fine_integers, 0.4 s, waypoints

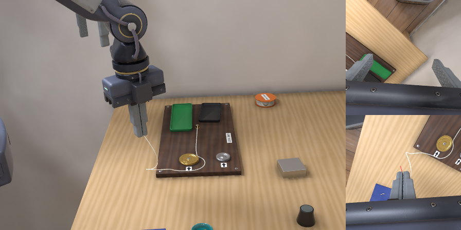R 363 -410 147, 2 -1 -100, 99 -10 2, 0. L 438 -82 258, 0 0 -100, 0 100 0, 110. Camera -21 -1119 568, 49 75 -44, 82 -57 -7
36344,-41011,14701,23118,20939,161,23,43809,-8191,25802,-3,-31397,-29,11000

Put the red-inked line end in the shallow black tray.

45612,-50068,24168,23368,18974,470,307,43827,-8186,25797,-5,-31405,-17,11000
